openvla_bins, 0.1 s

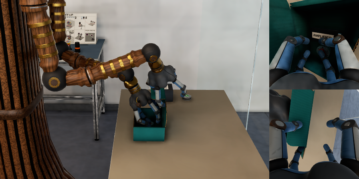R 164 13 1761, 34 59 73, 85 14 -51, 113, tips 0 -65 178, 68 0 179, 0 67 178, -69 -3 179. L 93 158 1894, 48 83 27, -65 55 -53, 50, tips 0 35 179, 34 0 179, 0 -35 179, -35 0 178. Base. Camera 1702, 0 -93 -37

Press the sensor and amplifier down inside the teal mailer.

129 132 129 118 134 129 156 128 127 128 128 128 128 128 128 128 128 129 128 128 128 128 128 128 128 76 128 128 128 128 128 128 128 128 128 128 128 128 128 128 128
